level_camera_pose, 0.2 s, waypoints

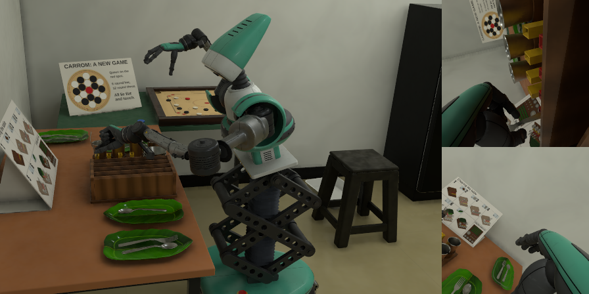R -243 461 2103, -43 88 -18, -81 -47 -34, 96, tips 15 -12 123, 21 106 124, 4 106 125, -13 107 122, -28 104 102. L -426 695 1719, -87 48 -14, 17 2 -99, 8, tips 15 -30 125, 15 -63 125, 6 -43 73, -10 -41 64, -22 -40 58. Base. Camera 816, 2 36 93, 100 -4 0
R439615776457588482419453466096t500500500i500500500m500500500r500500500l500500500 L393674680413548486517502401008t500500500i500500500m500500500r500500500l500500500 B500500500

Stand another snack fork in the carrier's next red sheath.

L398669681413548486517502401008m500500501r500501502l501501501
